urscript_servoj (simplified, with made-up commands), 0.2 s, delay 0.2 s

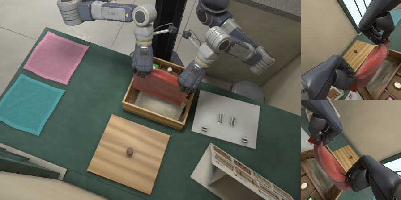R joints 14 105 -68 96 74 -93 62, 452 43 266, 0 1 -100, 94 34 0, 2, tips 17 30 123, 21 47 125, 3 47 125, -13 47 122, -28 49 109. L joints 55 89 -50 109 82 -97 29, 453 198 265, -1 0 -100, -94 34 1, 0, tips 16 -33 124, 22 -48 125, 3 -45 124, -12 -47 122, -28 -49 109. Torso joints 500. Base. Camera 891 154 1130, -36 -6 -93, -33 94 7
right: servoj([0.2414, 1.8375, -1.1939, 1.6785, 1.2969, -1.6186, 1.0848])
right: rq_move(251)
right: set_thumb([0.017, 0.030, 0.123])
right: set_index([0.021, 0.047, 0.125])
right: set_middle([0.003, 0.047, 0.125])
right: set_ring([-0.013, 0.047, 0.122])
right: set_little([-0.028, 0.049, 0.109])
left: servoj([0.9607, 1.5606, -0.8748, 1.8960, 1.4379, -1.6880, 0.5137])
left: rq_move(255)
left: set_thumb([0.016, -0.033, 0.124])
left: set_index([0.022, -0.048, 0.125])
left: set_middle([0.003, -0.045, 0.124])
left: set_ring([-0.012, -0.047, 0.122])
left: set_little([-0.028, -0.049, 0.109])
set_torso([0.500])
set_base([0.000, 0.000, 0.0000])

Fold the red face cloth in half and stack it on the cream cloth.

right: servoj([0.2406, 1.8348, -1.1946, 1.6964, 1.2951, -1.6232, 1.1015])
right: rq_move(255)
right: set_thumb([0.019, 0.065, 0.108])
right: set_index([0.018, 0.027, 0.114])
right: set_middle([0.005, 0.037, 0.119])
right: set_little([-0.027, 0.049, 0.109])
left: servoj([0.9710, 1.5516, -0.8733, 1.9160, 1.4390, -1.6911, 0.5196])
left: set_thumb([0.020, -0.070, 0.106])
left: set_index([0.019, -0.027, 0.114])
left: set_middle([0.005, -0.038, 0.120])
left: set_ring([-0.012, -0.048, 0.122])
set_base([0.000, 0.000, -0.0003])
